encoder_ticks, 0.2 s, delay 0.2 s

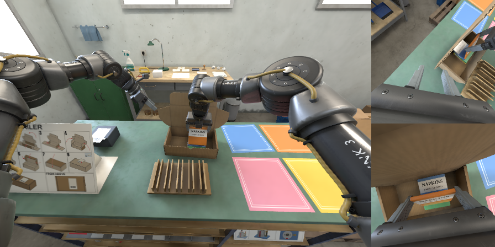R joints 110 -7 -121 68 -62 14 -13, 649 -6 122, 29 0 -96, 0 -100 0, 99. L joints 114 32 -119 67 -46 37 -98, 708 249 218, 27 -49 -83, -86 -51 2, 44. Torso joints 712. Base. Head 6 38. Camera 134 9 561, 78 8 -62, 10 -99 0
3302,1969,674,2819,1343,2211,1904,99,3341,2414,691,2811,1524,2467,928,44,712,0,0,2048,2116,2481

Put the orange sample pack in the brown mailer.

3243,1978,639,2883,1420,1986,1957,92,3342,2413,691,2809,1524,2468,927,44,712,0,0,2048,2116,2481
